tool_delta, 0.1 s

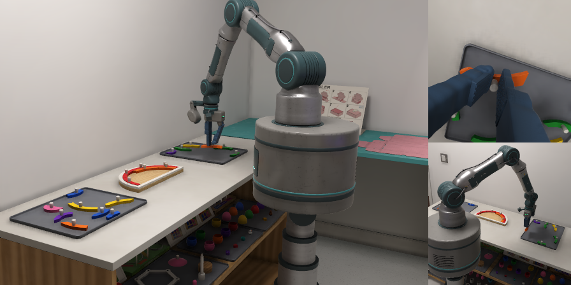R -7 483 2069, 0 100 0, -91 0 41, 10. Base. Camera 1332, 0 23 97, 100 -2 0

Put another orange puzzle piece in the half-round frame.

R552521491500500473498 B500500500
